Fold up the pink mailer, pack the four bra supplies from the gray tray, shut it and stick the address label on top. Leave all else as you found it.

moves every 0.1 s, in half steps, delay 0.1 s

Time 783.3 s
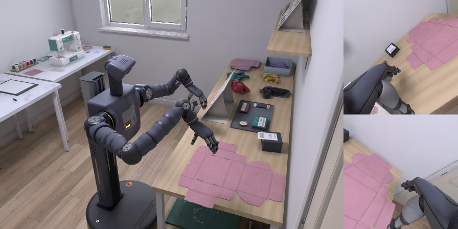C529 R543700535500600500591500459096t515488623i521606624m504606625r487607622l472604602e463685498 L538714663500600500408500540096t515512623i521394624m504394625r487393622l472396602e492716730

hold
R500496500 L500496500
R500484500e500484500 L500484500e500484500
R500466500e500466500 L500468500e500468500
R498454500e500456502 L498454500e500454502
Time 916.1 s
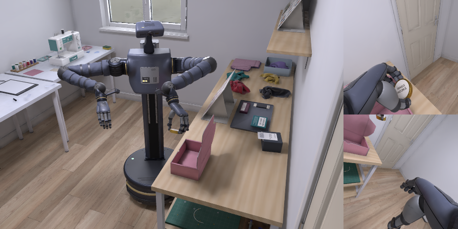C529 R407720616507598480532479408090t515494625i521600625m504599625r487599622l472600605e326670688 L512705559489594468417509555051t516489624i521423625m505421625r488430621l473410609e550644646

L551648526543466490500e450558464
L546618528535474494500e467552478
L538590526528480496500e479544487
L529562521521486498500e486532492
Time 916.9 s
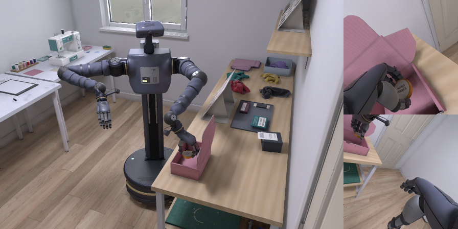C529 R407720616507598480532479408090t515494625i521600625m504599625r487599622l472600605e326670688 L525738568500600500406500534051t516489624i521423625m505421625r488430621l473410609e541658640

hold
hold
L500522500
L500550500
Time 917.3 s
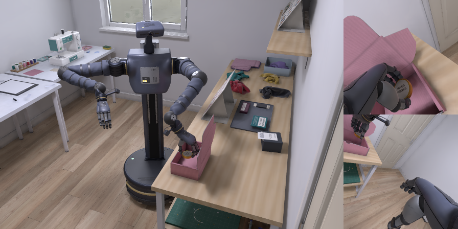C529 R407720616507598480532479408090t515494625i521600625m504599625r487599622l472600605e326670688 L525739568500600500406500534051t516489624i521423625m505421625r488430621l473410609e541659639

L502564501
Re500500500 L502564499e495554496
L502566499
L502564501
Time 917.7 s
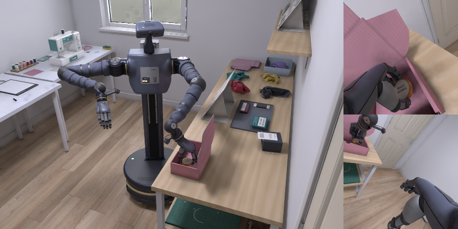C529 R407720616507598480532479408090t515494625i521600625m504599625r487599622l472600605e326670688 L525754567500600500406500534051t516489624i521423625m505421625r488430621l473410609e539671639

L500546500
L500526500
L500514500t499488499e499516502
L500512500e501518502
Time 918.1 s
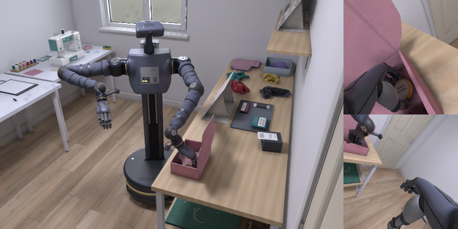C529 R407720616507598480532479408090t515494625i521600625m504599625r487599622l472600605e326670688 L525761567500600500406500534051t516489624i521423625m505421625r488430621l473410609e537676639

Le503514503
hold
hold
hold
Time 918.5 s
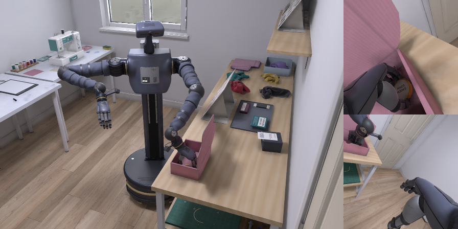C529 R407720616507598480532479408090t515494625i521600625m504599625r487599622l472600605e326670688 L525762567500600500406500534051t515489624i521423625m505421625r488430621l473410609e538678639

Lt500493500i500505500m500503500
Lt500499500i500501500m500501500
L500500500t500501500i500499500m500499500r500499500l500499500
Lt500502500i500497500m500497500r500497500l500497499
Lt500503500i500496500m500496500r500495500l500496499
Lt500504500i500496500m500496500r500495500
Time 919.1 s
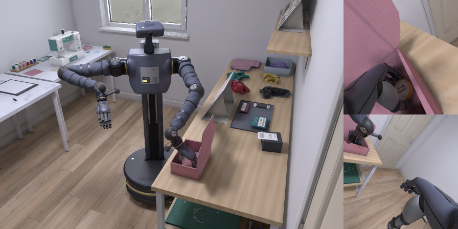C529 R407720616507598480532479408090t515494625i521600625m504599625r487599622l472600605e326670688 L525762567500600500406500534055t515491624i521421625m505420625r488429621l473409609e538678639

Lt500501500i500495500m500496500r500491500l500499500
Lr500489500l500501501
Ll500503501
Lm499499500l499502501
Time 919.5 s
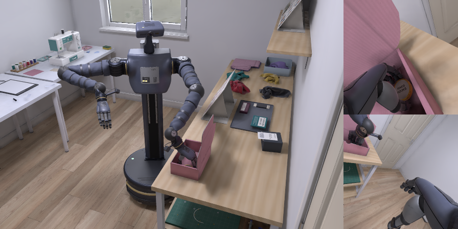C529 R407720616507598480532479408090t515494625i521600625m504599625r487599622l472600605e326670688 L525762567500600500406500534062t515493624i521415625m505415625r488417621l473408608e538678639

L500496500l499500500
L500490500
L500466500
L494420500l500502500
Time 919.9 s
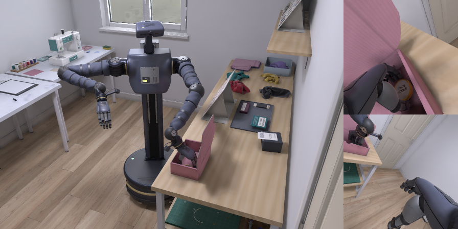C529 R407720616507598480532479408090t515494625i521600625m504599625r487599622l472600605e326670688 L525761567500600500406500534062t515492624i521415625m504414625r488414621l472410609e538678639

L493392517e536426505
L505404554e561418520
L521432590
L531460612
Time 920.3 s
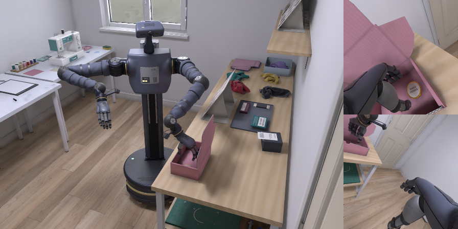C529 R407720615507598480532479408090t515494625i521600625m504599625r487599622l472600605e326670688 L524742572500600500406500534063t515492624i521415625m504414625r488414621l472412609e546664641

L536478624
L535484627e585472559
L535484627e574474560
L535482627e572482566
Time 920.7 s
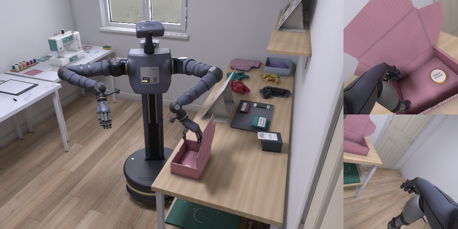C529 R407720616507598480532479408090t515494625i521600625m504599625r487599622l472600605e326670688 L532735602500600499406500534063t515492624i521415625m504414625r488414621l472412609e570654656

L530486607e556490557
L516494557
hold
L500504500
